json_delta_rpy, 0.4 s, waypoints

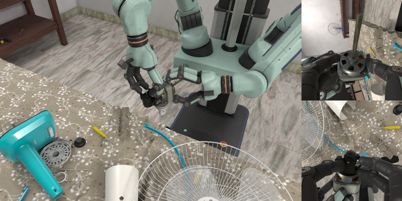R 697 -151 261, 4 18 -98, -33 -93 -18, 29, tips 0 -28 160, 15 24 160, -15 23 160. L 623 -100 242, 26 -94 -24, -6 23 -97, 61, tips 0 43 176, 15 -37 178, -15 -44 178. Camera 1224 128 777, -65 -33 -68, -45 90 -1

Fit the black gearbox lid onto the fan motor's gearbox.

{"right": {"position": {"x": -0.7, "y": 0.5, "z": -1.2}, "rotation": {"roll": 0.0, "pitch": -0.1, "yaw": 0.0}, "grip": 0.09, "thumb": {"thumb_x": 0.0, "thumb_y": 9.0, "thumb_z": -4.0}, "index": {"index_x": 0.0, "index_y": -7.0, "index_z": -2.0}, "middle": {"middle_x": 0.0, "middle_y": -7.0, "middle_z": -2.0}}, "left": {"position": {"x": -0.5, "y": 0.4, "z": 2.6}, "rotation": {"roll": -0.3, "pitch": -0.5, "yaw": 0.0}, "grip": 0.31, "thumb": {"thumb_x": 0.0, "thumb_y": -32.2, "thumb_z": -9.7}, "index": {"index_x": 0.0, "index_y": 23.0, "index_z": -6.0}, "middle": {"middle_x": 0.0, "middle_y": 22.0, "middle_z": -4.2}}}
